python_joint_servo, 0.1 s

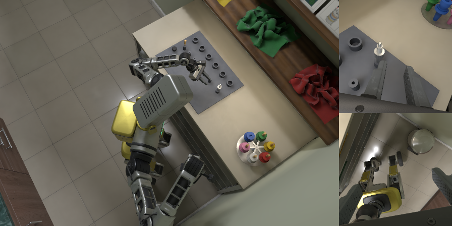R joints 141 49 -90 110 137 -112 71, 280 -189 473, 0 0 -100, 0 -100 0, 110. L joints -50 27 58 134 -98 59 -31, 288 415 167, 77 -19 -61, -24 -97 0, 28. Torso joints 464. Base. Camera 217 -345 1666, -7 32 -95, 97 24 1
right.servo_j([2.455, 0.851, -1.565, 1.925, 2.396, -1.952, 1.245])
right.gripper.move(0.110)
left.servo_j([-0.878, 0.474, 1.005, 2.337, -1.710, 1.033, -0.544])
left.gripper.move(0.028)
torso.move(0.464)
base.move(0.000, 0.000, 0.000)

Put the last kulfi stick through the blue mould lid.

right.servo_j([2.456, 0.850, -1.564, 1.924, 2.396, -1.953, 1.245])
left.servo_j([-0.874, 0.365, 1.152, 2.258, -1.610, 1.139, -0.677])
